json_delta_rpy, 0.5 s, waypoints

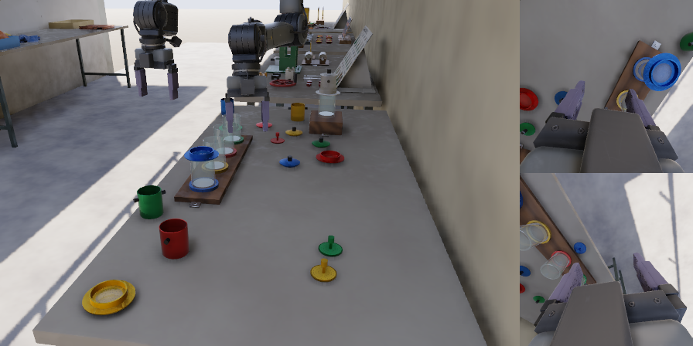R 463 6 187, 0 0 -100, 0 -100 0, 94. L 529 315 145, 21 12 -97, 49 -87 0, 76. Base. Camera 1436 741 469, -84 -36 -41, -40 92 0

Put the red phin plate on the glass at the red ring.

{"right": {"position": {"x": -0.2, "y": -0.1, "z": -0.2}, "rotation": {"roll": -0.1, "pitch": 0.0, "yaw": 0.0}}, "left": {"position": {"x": -155.3, "y": 111.7, "z": -63.1}, "rotation": {"roll": -4.6, "pitch": 8.8, "yaw": 0.0}}, "base": {"forward": 0.1, "left": 0.2, "turn_left": 0.0}}
